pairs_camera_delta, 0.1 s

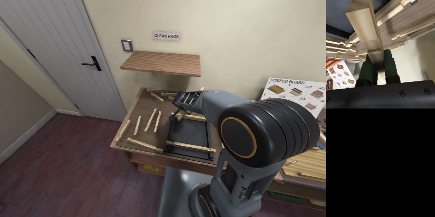R 148 3 679, 33 21 92, -75 -53 40, 16. Base. Camera 1506, 0 -67 -74

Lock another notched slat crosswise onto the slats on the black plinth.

position x=-30 y=+32 z=-26 rotation rx=-5.4 ry=-5.4 rz=-6.6 grip=-16 | base forward=+0 left=+0 turn_left=+0.0
